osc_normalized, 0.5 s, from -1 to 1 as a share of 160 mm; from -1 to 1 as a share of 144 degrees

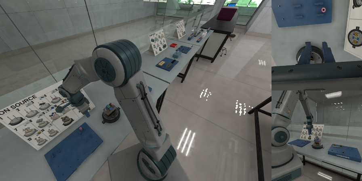R 427 286 149, 1 0 -100, 87 50 0, 26. Base. Camera -1 120 698, 65 -26 -71, -37 -93 0

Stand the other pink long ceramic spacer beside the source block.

[-0.071, 0.435, -0.341, 0.000, 0.000, 0.000, 0.53, 0.000, 0.000, 0.000]
